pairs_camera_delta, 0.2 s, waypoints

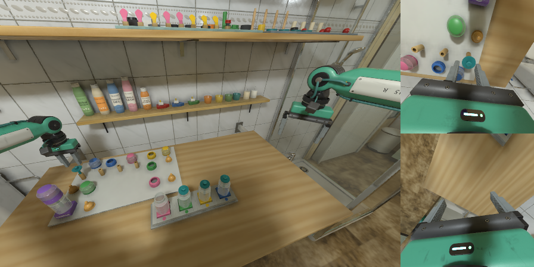R 377 7 517, 0 83 55, -87 -27 41, 110. L -607 141 637, 1 84 54, -96 16 -23, 38. Base. Camera 1458, 0 -83 -55

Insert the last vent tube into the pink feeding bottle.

R: position x=+0 y=+0 z=+0 | L: position x=-9 y=-1 z=+2 rotation rx=+0.1 ry=-0.2 rz=+0.2 | base forward=+0 left=+0 turn_left=+0.0
